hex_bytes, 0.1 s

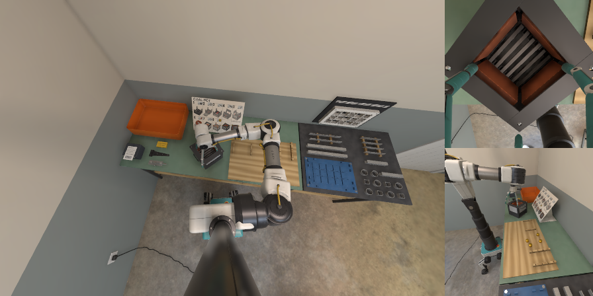R -128 1031 380, -3 99 -10, 78 -4 -62, 171, tips 0 -88 203, 78 46 202, -84 48 199. Base. Camera 1974, 0 92 39, 100 0 0

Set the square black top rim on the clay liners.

805801815800800800000800800800800800800800800800800800800
